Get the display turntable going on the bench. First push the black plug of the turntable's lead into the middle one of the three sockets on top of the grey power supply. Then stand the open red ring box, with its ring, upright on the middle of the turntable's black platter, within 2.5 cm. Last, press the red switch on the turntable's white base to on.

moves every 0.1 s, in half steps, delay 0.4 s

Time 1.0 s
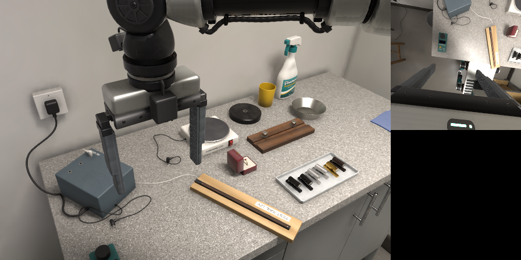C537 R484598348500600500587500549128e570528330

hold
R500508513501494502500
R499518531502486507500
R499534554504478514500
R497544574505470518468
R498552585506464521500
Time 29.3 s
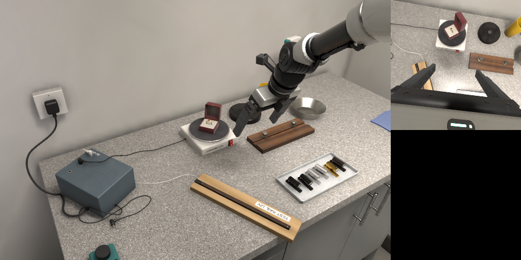C537 R545643445480592533587500549128e581530350

hold
hold
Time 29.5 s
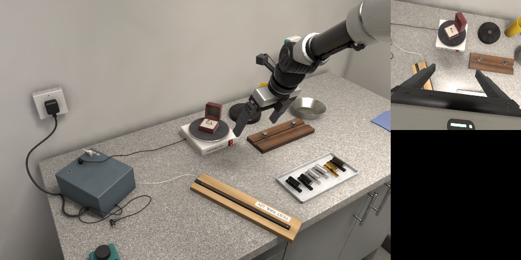C537 R545643445480592533587500549128e581530350

hold
hold
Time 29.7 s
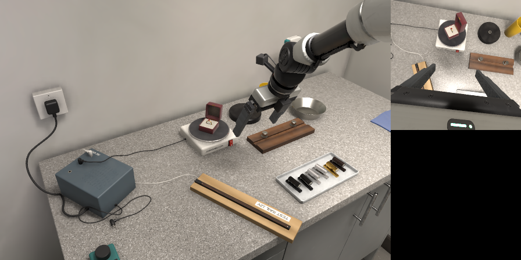C537 R545643445480592533587500549128e581530350

hold
hold
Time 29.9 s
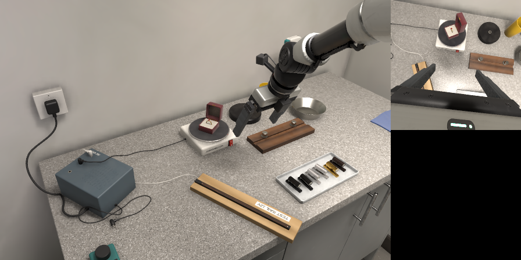C537 R545643445480592533587500549128e581530350

hold
hold
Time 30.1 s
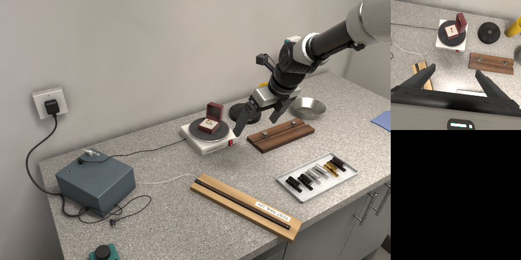C537 R545643445480592533587500549128e581530350

hold
hold
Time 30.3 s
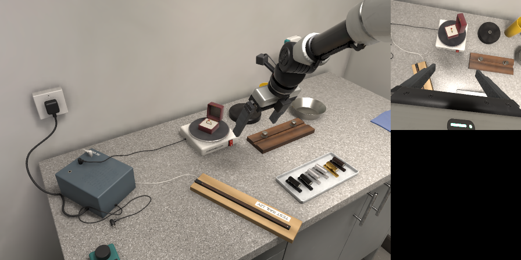C537 R545643445480592533587500549128e581530350

hold
hold
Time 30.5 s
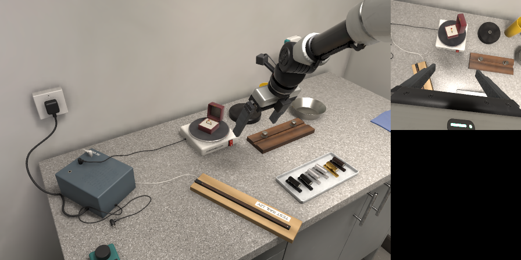C537 R545643445480592533587500549128e581530350

hold
hold
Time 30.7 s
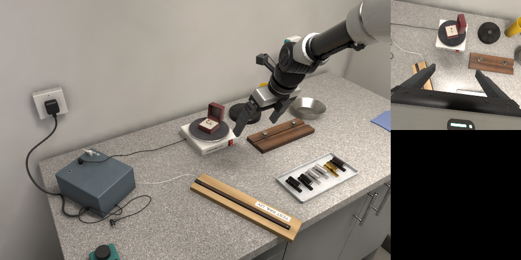C537 R545643445480592533587500549128e581530350

hold
hold
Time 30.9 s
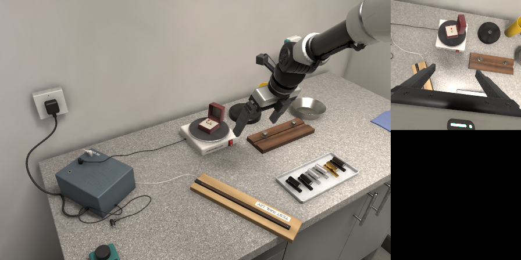C537 R545643445480592533587500549128e581530350

hold
hold
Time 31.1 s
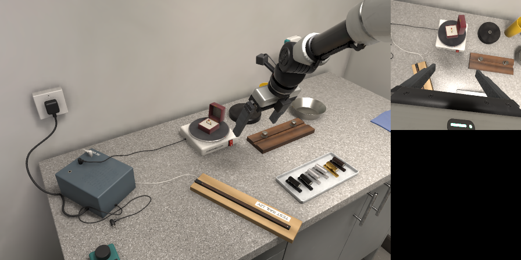C537 R545643445480592533587500549128e581530350

hold
hold
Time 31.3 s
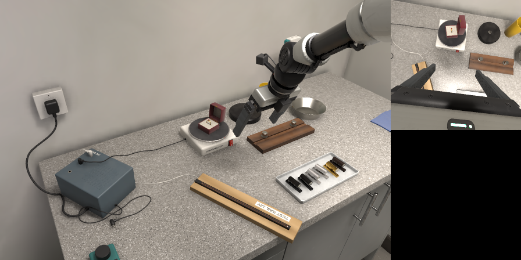C537 R545643445480592533587500549128e581530350

hold
hold
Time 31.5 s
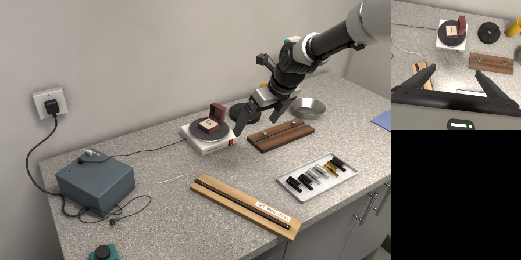C537 R545643445480592533587500549128e581530350

hold
hold
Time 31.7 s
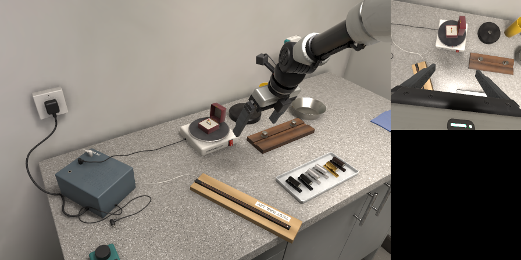C537 R545643445480592533587500549128e581530350

hold
hold
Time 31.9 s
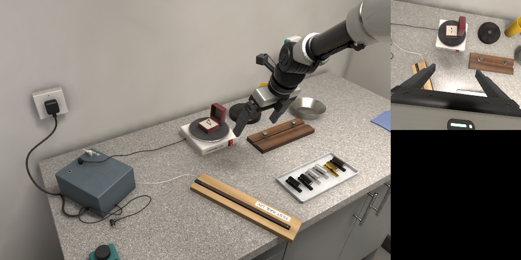C537 R545643445480592533587500549128e581530350

hold
hold
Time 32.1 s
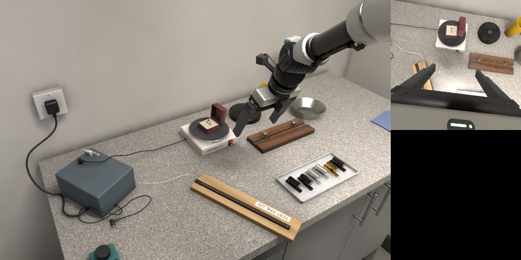C537 R545643445480592533587500549128e581530350

hold
hold
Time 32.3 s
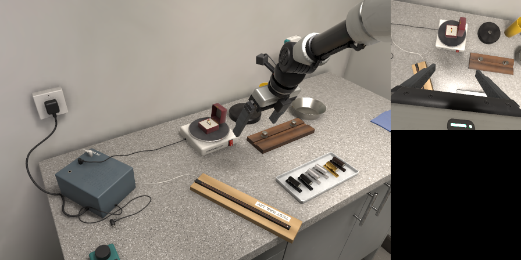C537 R545643445480592533587500549128e581530350

hold
hold
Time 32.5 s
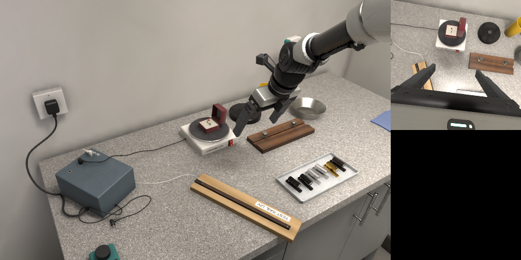C537 R545643445480592533587500549128e581530350

hold
hold
